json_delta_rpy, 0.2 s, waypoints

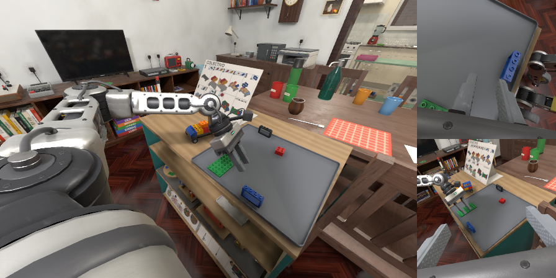R 340 -134 381, 51 77 -38, 85 -53 4, 110. L 412 230 89, 15 -59 -79, -97 -26 0, 29. Base. Head 46 36. Camera 101 63 429, 56 58 -59, 72 -70 0

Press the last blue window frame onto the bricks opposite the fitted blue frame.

{"left": {"position": {"x": -18.3, "y": -31.7, "z": -5.5}, "rotation": {"roll": 0.0, "pitch": 0.0, "yaw": -7.5}}}
